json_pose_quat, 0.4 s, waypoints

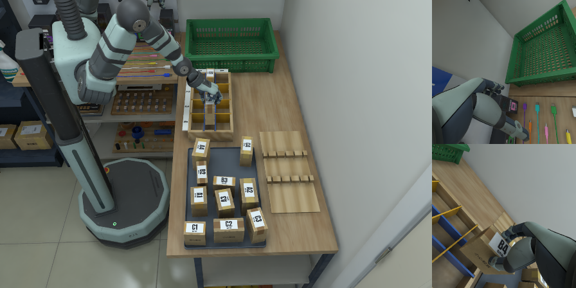R 469 -214 195, -1 0 -100, 94 -33 -1, 33, tips 13 15 105, 20 61 106, 5 61 105, -8 36 47. L 399 391 281, 1 0 -100, -88 -47 -1, 81, tips 13 10 103, 18 -89 104, 3 -89 105, -11 -90 102. Base. Camera 165 -1146 1098, 21 61 -77, 94 -33 0
{"right": {"position": [0.469, -0.214, 0.195], "rotation": [0.001, -0.815, -0.579, 0.004], "gripper": 0.033, "thumb": [0.013, 0.015, 0.105], "index": [0.020, 0.061, 0.106], "middle": [0.005, 0.061, 0.105], "ring": [-0.008, 0.036, 0.047]}, "left": {"position": [0.399, 0.391, 0.281], "rotation": [0.001, -0.858, 0.514, -0.004], "gripper": 0.081, "thumb": [0.013, 0.010, 0.103], "index": [0.018, -0.089, 0.104], "middle": [0.003, -0.089, 0.105], "ring": [-0.011, -0.090, 0.102]}, "base": [0.000, 0.000, 0.000]}

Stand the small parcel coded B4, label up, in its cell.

{"right": {"position": [0.467, -0.203, 0.184], "rotation": [0.003, -0.815, -0.579, 0.002], "gripper": 0.018, "thumb": [0.014, 0.027, 0.103], "index": [0.020, 0.054, 0.104], "middle": [0.005, 0.055, 0.103]}, "left": {"position": [0.398, 0.390, 0.282]}}
